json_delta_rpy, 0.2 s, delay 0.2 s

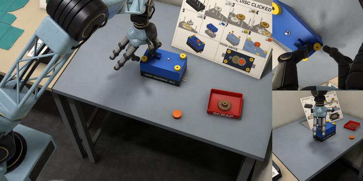R 680 -236 125, 0 0 -100, -67 74 0, 32, tips 0 -29 176, 30 125 157, 0 26 178, -30 125 157. Base. Camera -259 -683 1291, 52 28 -80, 39 -92 -6

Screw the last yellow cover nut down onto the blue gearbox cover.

{"arm": {"position": {"x": 0.1, "y": -0.1, "z": -4.4}, "rotation": {"roll": -0.1, "pitch": 0.1, "yaw": 19.8}}}
